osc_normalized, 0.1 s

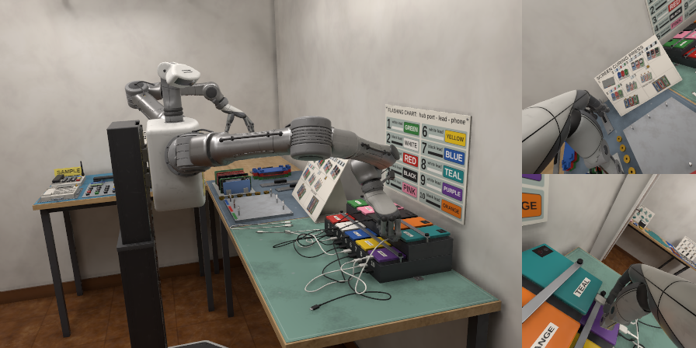R 633 -418 112, 6 5 -100, 1 -100 -5, 0, tips 19 45 123, 19 62 124, 7 49 69, -11 46 62. L 356 448 333, 0 0 -100, -100 0 0, 104, tips 9 10 133, 25 -112 135, 6 -113 135, -11 -113 131. Base. Camera -5 -1508 633, 22 95 -24, 97 -24 -5

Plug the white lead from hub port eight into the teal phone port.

[0.000, 0.000, 0.000, 0.000, 0.000, 0.000, 0.88, -0.004, -0.023, 0.002, -0.003, 0.013, 0.003, 0.000, -0.004, 0.019, 0.000, 0.000, 0.000, 0.000, 0.000, 0.000, 0.000, 0.000, 0.000, -1.00, 0.000, 0.000, 0.000, 0.000, 0.000, 0.000, 0.000, 0.000, 0.000, 0.000, 0.000, 0.000, 0.000, 0.000, 0.000]
